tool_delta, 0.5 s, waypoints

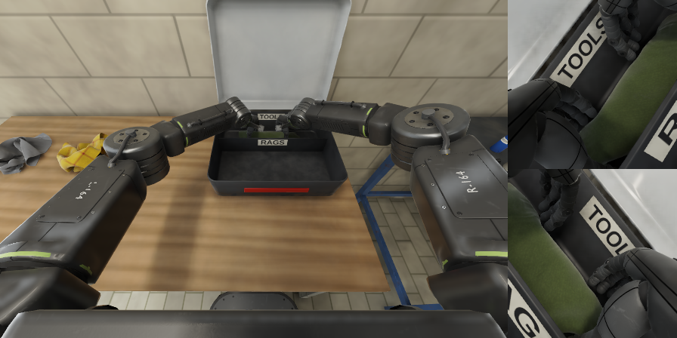R 111 507 568, -1 100 5, -28 -5 96, 58, tips 12 4 104, 18 74 105, 3 75 105, -11 75 102, -23 76 91. L -6 507 569, 1 100 5, -34 5 -94, 57, tips 13 -4 105, 18 -74 105, 3 -74 106, -11 -74 102, -23 -76 91. Base. Head 0 52. Camera 548, 0 79 61, 100 0 0

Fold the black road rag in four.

R500501484500500500501t500499500i500500500m500500500r500500500l500500500 L499499485500500500501t500499500i500500500m500500500r500500500l500500500 B500500500
